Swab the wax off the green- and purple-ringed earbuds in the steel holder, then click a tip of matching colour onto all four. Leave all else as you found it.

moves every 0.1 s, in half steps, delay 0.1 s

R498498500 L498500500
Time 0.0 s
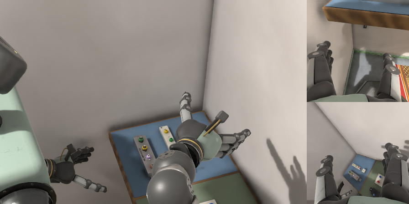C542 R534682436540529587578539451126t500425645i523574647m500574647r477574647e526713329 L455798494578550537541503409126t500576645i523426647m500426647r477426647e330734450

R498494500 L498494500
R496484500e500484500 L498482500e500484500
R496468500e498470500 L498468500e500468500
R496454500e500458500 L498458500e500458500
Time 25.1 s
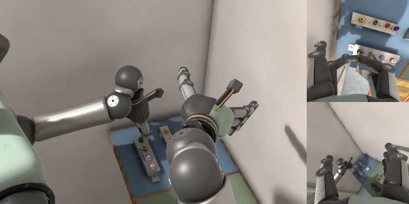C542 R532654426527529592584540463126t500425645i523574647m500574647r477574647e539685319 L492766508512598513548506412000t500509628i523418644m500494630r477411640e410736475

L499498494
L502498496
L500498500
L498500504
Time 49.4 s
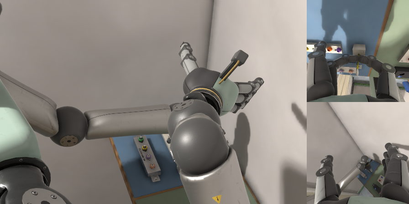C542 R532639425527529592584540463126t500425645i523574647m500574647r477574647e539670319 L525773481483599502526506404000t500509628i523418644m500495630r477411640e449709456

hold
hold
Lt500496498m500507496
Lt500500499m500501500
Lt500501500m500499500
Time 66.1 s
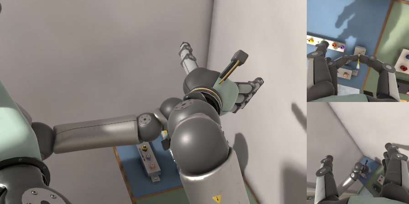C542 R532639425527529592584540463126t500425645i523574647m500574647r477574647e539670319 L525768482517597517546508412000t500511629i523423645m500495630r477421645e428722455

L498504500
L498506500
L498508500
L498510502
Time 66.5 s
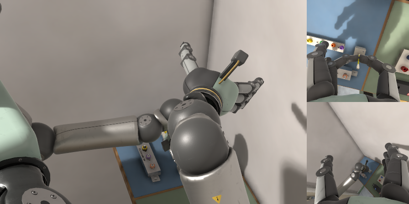C542 R532639425527529592584540463126t500425645i523574647m500574647r477574647e539670319 L525770482517597517546508412000t500511629i523423645m500495630r477421645e428722454

L496510500
L496510500
L498510500
L498508500
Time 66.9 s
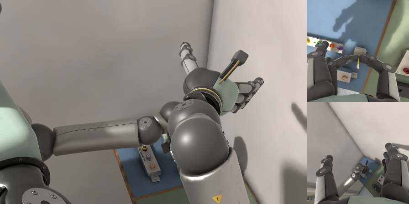C542 R532639425527529592584540463126t500425645i523574647m500574647r477574647e539670319 L525772482517597517546508412000t500511629i523423645m500495630r477421645e428722453

L498508500
L498506500
hold
hold
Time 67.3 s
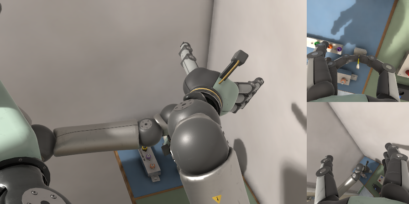C542 R532639425527529592584540463126t500425645i523574647m500574647r477574647e539670319 L525774482517597517546508412000t500511629i523423645m500495630r477421645e428722453

hold
Lt500498499m500504498
Lt500501500m500501500
Lm500499500
Lt500501500
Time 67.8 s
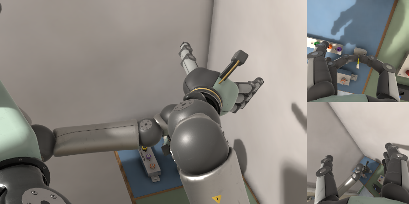C542 R532639425527529592584540463126t500425645i523574647m500574647r477574647e539670319 L525774482517597517546508412000t500512629i523423645m500494631r477421645e428722453

Lm500499499
Lt500501499m500499499
Lt500505499i500498499m500495499r500498499
Lt500510500i500487493m500488500r500488493
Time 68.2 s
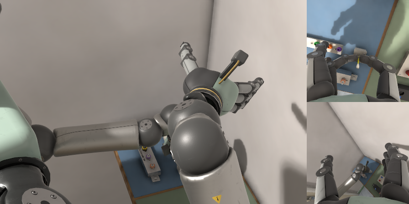C542 R532639425527529592584540463126t500425645i523574647m500574647r477574647e539670319 L525774482517597517546508412003t500513629i523422645m500492630r477421645e428722453

Li500486492r500483490
Lt500505501i500486492m500493501r500483489
Lt500501500i500488492r500489492
Lt500499500i500490493r500494495
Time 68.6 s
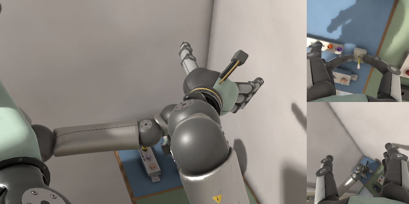C542 R532639425527529592584540463126t500425645i523574647m500574647r477574647e539670319 L525774482517597517546508412020t500521629i523408637m500482631r477404635e428722453

Li500492493r500496496
L498496500
L496496498i500497497r500496496
L492494497r500498498
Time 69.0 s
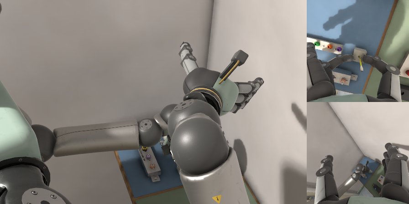C542 R532639425527529592584540463126t500425645i523574647m500574647r477574647e539670319 L525774482517597517546508412019t500520629i523399630m500482631r477402633e428722453

L483492494r500495496
L477486490
L471478487
L462472484
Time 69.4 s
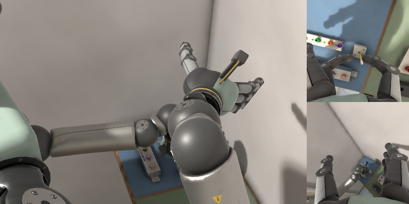C542 R532639425527529592584540463126t500425645i523574647m500574647r477574647e539670319 L522771480517597517546508412019t500520629i523398629m500482631r477400631e424724454

L469478487498506502500r500498498
L486490499498516504500
L497498506499524506500
L501498512499528506500r500498498
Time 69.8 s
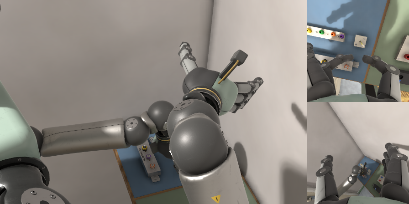C542 R532639425527529592584540463126t500425645i523574647m500574647r477574647e539670319 L517768478516597516539508408019t500520629i523398629m500482631r477399631e421725454

L503498514499530506500
L502498516499532508500r500497497
L500498516499534508500
L502496516499534508500
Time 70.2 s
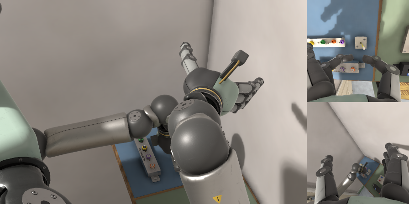C542 R532639425527529592584540463126t500425645i523574647m500574647r477574647e539670319 L518768481514599511516508402019t500520629i523398629m500482631r477399631e424724452

L502498516499534508500
L504498516499536506500
L502498516497536508500
L502498516499534508500
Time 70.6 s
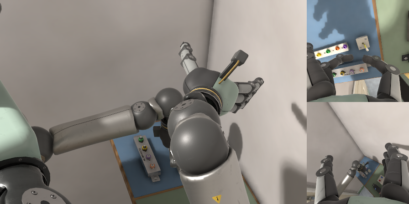C542 R532639425527529592584540463126t500425645i523574647m500574647r477574647e539670319 L519768484510599506488507401019t500520629i523398629m500482631r477399631e429722452

L502498516499534506500
L502498518499534508500
L502498518499534508500
L500500516499532506500
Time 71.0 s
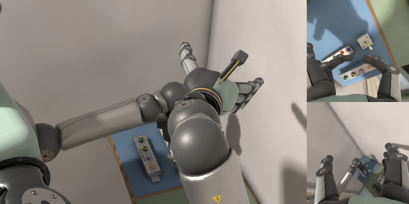C542 R532639425527529592584540463126t500425645i523574647m500574647r477574647e539670319 L520768488505600502462504408019t500520629i523398629m500482631r477399631e434719454

L501500514499528506500
L502500516499526506500
L502502516498518504500
L501504514500508502500
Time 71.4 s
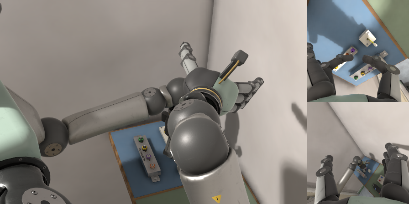C542 R532639425527529592584540463126t500425645i523574647m500574647r477574647e539670319 L520768491500600500443500418019t500520629i523398629m500482631r477399631e437717456

L501506512
L499508512
L499510510
L499510506
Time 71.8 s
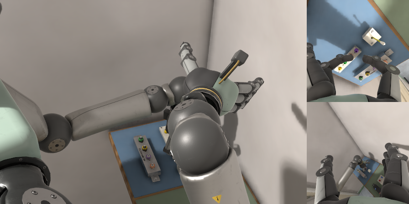C542 R532639425527529592584540463126t500425645i523574647m500574647r477574647e539670319 L521771494500600501442500419019t500520629i523398629m500482631r477399631e438716457

L499512506
L499512506
L498510504
L498508502
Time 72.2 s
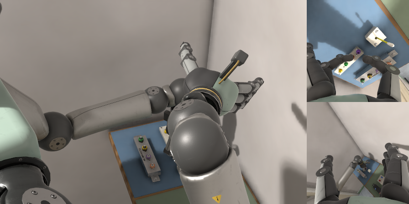C542 R532639425527529592584540463126t500425645i523574647m500574647r477574647e539670319 L521774495500600501442500419019t500520629i523398629m500482631r477399631e438716458

L498506502
hold
L498500500
hold
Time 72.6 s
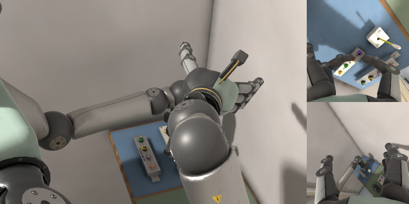C542 R532639425527529592584540463126t500425645i523574647m500574647r477574647e539670319 L521775495500600501442500419019t500520629i523398629m500482631r477399631e438716458

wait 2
L496500498
L498504496
L498508496
L498510496
L498510498
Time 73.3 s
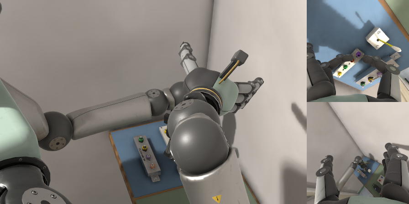C542 R532639425527529592584540463126t500425645i523574647m500574647r477574647e539670319 L521777494500600501442500419019t500520629i523398629m500482631r477399631e438716458

L498508500
L498506500
L496504500
L496502500
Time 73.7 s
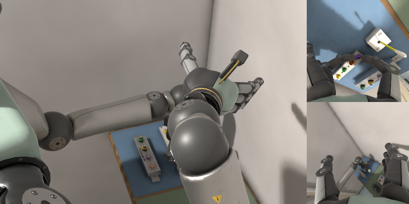C542 R532639425527529592584540463126t500425645i523574647m500574647r477574647e539670319 L521778494500600501442500419019t500520629i523398629m500482631r477399631e438716458

L498502500
L498502500
L498498500
hold
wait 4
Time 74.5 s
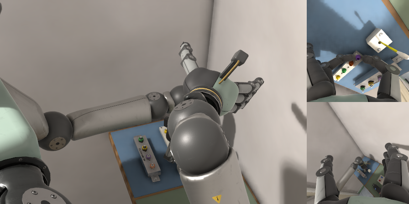C542 R532639425527529592584540463126t500425645i523574647m500574647r477574647e539670319 L521779494500600501442500419019t500520629i523398629m500482631r477399631e438716458

hold
L496498500
L496496500
L496498500
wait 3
Lt500497500m500504500r500498498
Lt500495500m500505500
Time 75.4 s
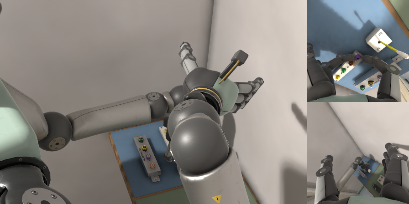C542 R532639425527529592584540463126t500425645i523574647m500574647r477574647e539670319 L521779494500600501442500419017t500519629i523398629m500484631r477400631e438716458

Lm500505500
Lt500496500m500505500
Lt500497500m500505500
Lt500497500m500505500
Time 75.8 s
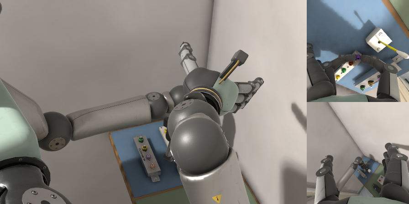C542 R532639425527529592584540463126t500425645i523574647m500574647r477574647e539670319 L521779494500600501442500419008t500515629i523398629m500489631r477400632e438716458

Lt500500499m500502499
Lt500498498i500502502m500504497r500499499
Lt500496497i500505504m500507495r500502502
Lt500496497i500506505m500508495r500506504
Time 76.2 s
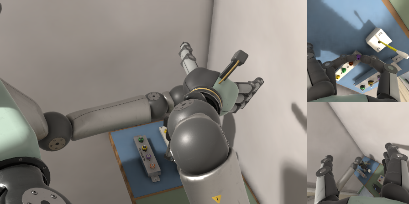C542 R532639425527529592584540463126t500425645i523574647m500574647r477574647e539670319 L521779494500600501442500419005t500514628i523401631m500491630r477402633e438716458

L498496500t500495497i500506505m500509495r500507505
L498492500i500506505m500508496r500506505
L496480500t500495498i500507505r500507504
L494466499502500498500i500507504r500507504
